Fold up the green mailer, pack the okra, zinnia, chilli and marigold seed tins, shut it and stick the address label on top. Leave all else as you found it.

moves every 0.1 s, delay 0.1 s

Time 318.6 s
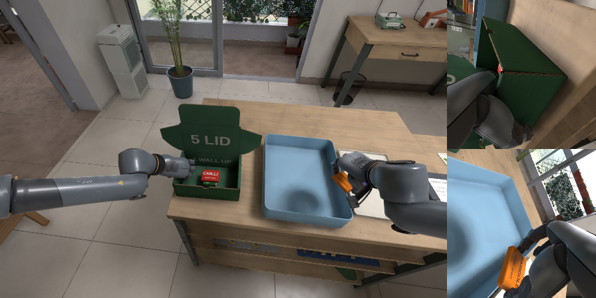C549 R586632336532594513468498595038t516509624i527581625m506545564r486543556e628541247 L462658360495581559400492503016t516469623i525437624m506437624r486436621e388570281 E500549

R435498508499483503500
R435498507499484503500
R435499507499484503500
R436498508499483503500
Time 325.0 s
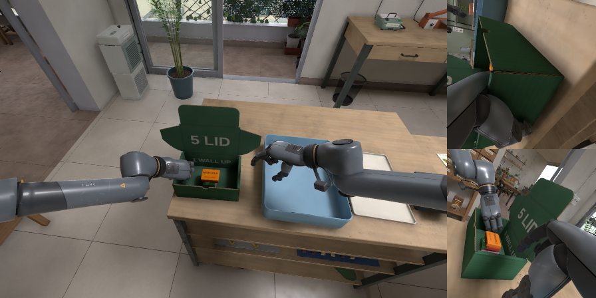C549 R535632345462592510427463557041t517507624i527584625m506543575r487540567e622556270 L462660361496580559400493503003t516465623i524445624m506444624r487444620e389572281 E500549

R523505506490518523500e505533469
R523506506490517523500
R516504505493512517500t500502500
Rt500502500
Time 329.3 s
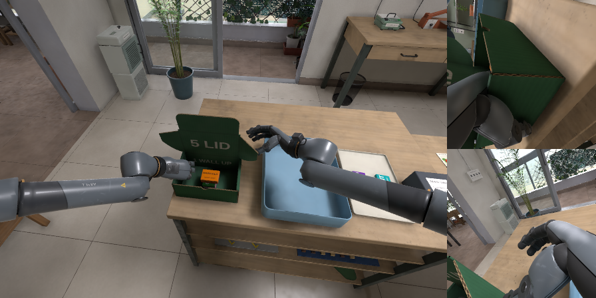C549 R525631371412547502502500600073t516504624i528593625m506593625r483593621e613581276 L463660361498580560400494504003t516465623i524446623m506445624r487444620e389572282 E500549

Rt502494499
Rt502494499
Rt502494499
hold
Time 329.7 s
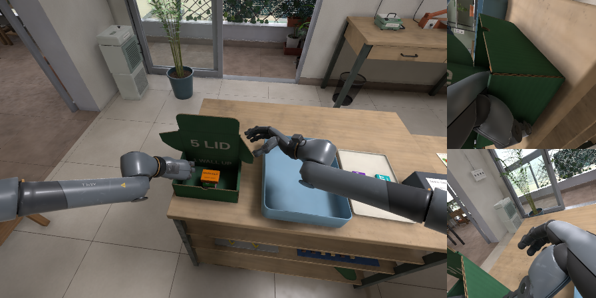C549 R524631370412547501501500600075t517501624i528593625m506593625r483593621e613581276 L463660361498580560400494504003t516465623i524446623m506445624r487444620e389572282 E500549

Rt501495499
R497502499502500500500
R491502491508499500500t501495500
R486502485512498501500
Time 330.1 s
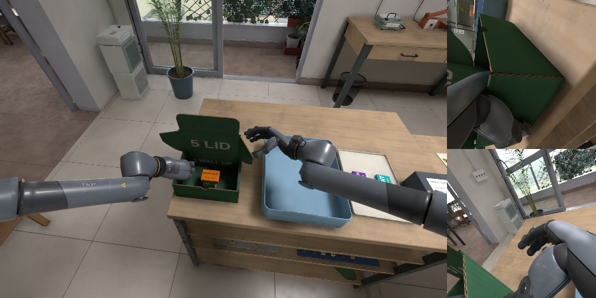C549 R523631368412547503500494600077t517500623i528593625m506593625r483593621e613585273 L463660361498580560400494504003t516465623i524446623m506445624r487444620e389572282 E500549

R485501483514498501500t501496500
R483499486513497501500t500502500r500497500
R478495492507494502500t500510501i500496500m500498500
R476492499501492502500t500519501i499491501m500495500r500495500
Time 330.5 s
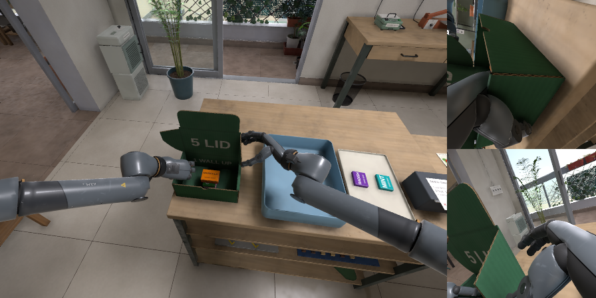C549 R515629362410544505495478597076t517500623i528592625m506593625r483591621e610595267 L463660362497580560400494504003t516465623i524446623m506445624r487444620e389572282 E500549

R481492504498493502500t501529499i499484500m500491499r500496500
R488493505497495502500t502527497i499485499m500491499r500494500
R491493506496496502500t502526495i499485498m500491499
R491494506496496502500t501510498i500493499m500496500
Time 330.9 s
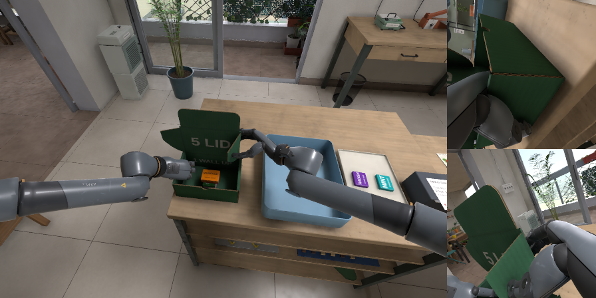C549 R510626362409542497487480597040t517525623i526579625m506584624r484586621e609590273 L463660361497580560400494504003t516465623i524446623m506445624r487444620e389572282 E500549

R492494507496496501500t501508498i499488498m500488499r500495500
R493495506496496501500t500501500i500495500m500494500r500497500
R494496506496498501500t500499500i500501500m500502500r500501500
R495497506496499501500t500499500m500506500r500501500
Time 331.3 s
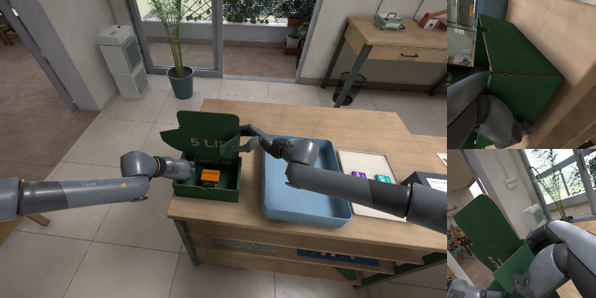C549 R507623364409539490483486597025t517531622i526571624m506574623r484582621e609583281 L463660361498580560400494504003t516465623i524446623m506445624r487444620e389572282 E500549

R496499507496500500500i500504500r500502500
R497500507496500500500t500493502i500501501m500500501r500499500
R498500506496500500500i500501501m500496501r501493500
R498500506496500500500m500492501r501488500
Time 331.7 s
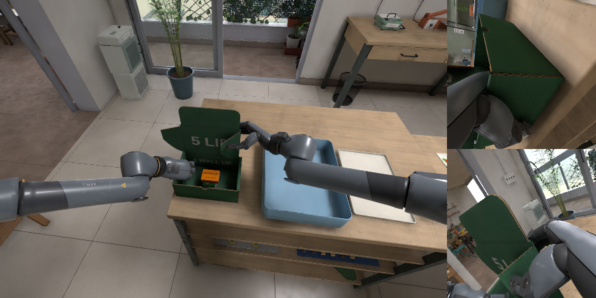C549 R505622366408538487482491598037t516524623i526576625m506579624r484582621e608578285 L463660362497580560400494504003t516465623i524446623m506445624r487444620e389572282 E500549

R498501506496500500500t501501500i500499500m500501500r501491500
R499501506497500500500t502513497i499493498m500500499
R499501506497500500500t503525493i499486497m500498499
R499501506497500501500t503525492i499486497
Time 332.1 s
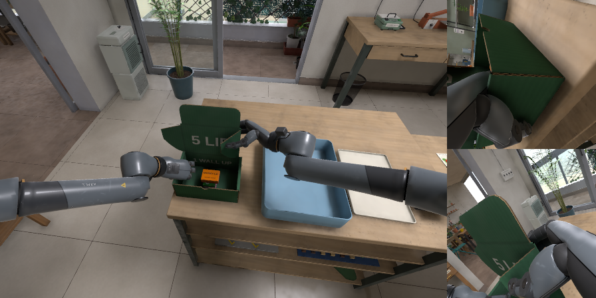C549 R505621367408537485482496598032t517527623i526574624m506577624r485573621e607576287 L463660362497580560400494504003t516465623i524446623m506445624r487444620e389572282 E500549

R499501505497500501500t502524491i499485496m500494499
R500501504497500500500t501513495i499488497
R501501504497500500500t501513496i499485496m500493499r500495500
R501502505497500500500t501513495i499484495m500494499r501494500
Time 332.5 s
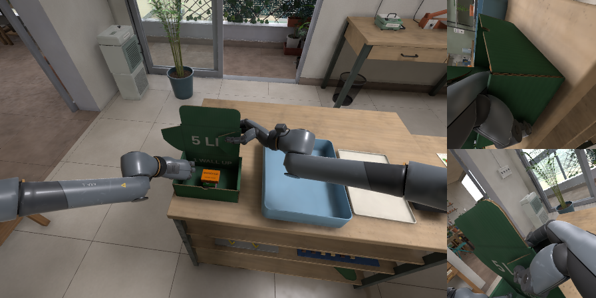C549 R505621368408536484482500598009t518543619i525566623m506571623r485573621e606574289 L463660362497580560400494504003t516465623i524446623m506445624r487444620e389572282 E500549

R501502505497500500500t501515494i499483495m500494499r501494500
R501503505497500500500t501516493i499482494m500496499r500495500
R501503505497500500500
R501503504t502518493i499481494m500497500
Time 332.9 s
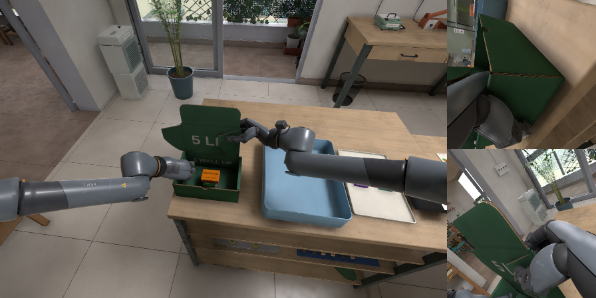C549 R505621369408535482483504598006t517543620i525565624m506565622r486566621e606572291 L463660362497580560400494504003t516465623i524446623m506445624r487444620e389572282 E500549

R501503503499500500500r500498500
Rt502519492m500497499
Rt502520491i498479492m500496498r500497500
Rm500495498
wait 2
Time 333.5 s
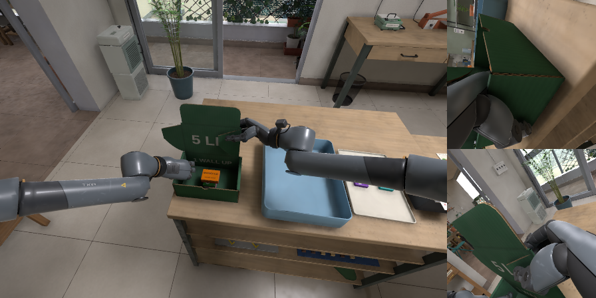C549 R505621369408534482483505598005t517543621i525564624m506563622r486562621e606571291 L463660362497580560400494504003t516465623i524446623m506445624r487444620e389572282 E500549

Le503502503
hold
hold
hold
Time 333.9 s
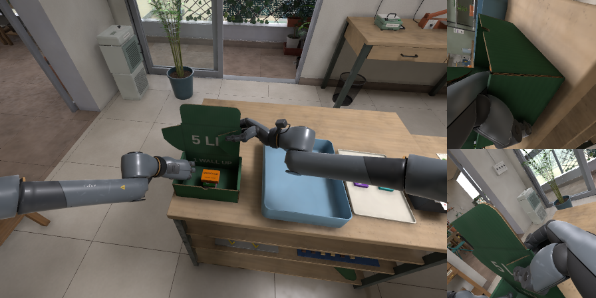C549 R505621369408534482483505598005t517542621i525564624m506563622r486562621e606571291 L463660362497580560400494504003t516465623i524446623m506445624r487444620e390571283 E500549

R501503502501499500500
R502504502t500517493i499483495m500496499
R504504502502500499500t499512495i499486495m500498499
R505504501502500499500t499508497i499490497
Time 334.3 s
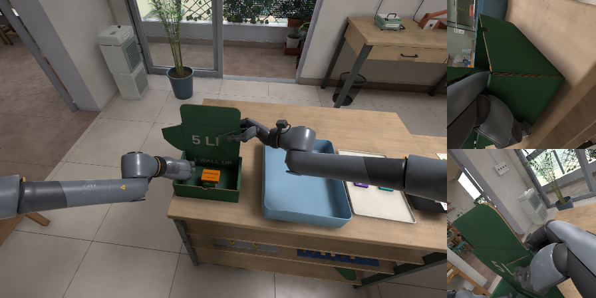C549 R506621369408534482482504598005t517542621i525564625m506563622r486562621e606571291 L463660362497580560400494504003t516465623i524446623m506445624r487444620e390571283 E500549

R505504501502500500500t500503499i500496499m500499500
R509503502502500500500t500501500i500500499m500501500
R522497500t500500499i500501499r500501500
R533490498t500501499i500499500m500500499r500501500
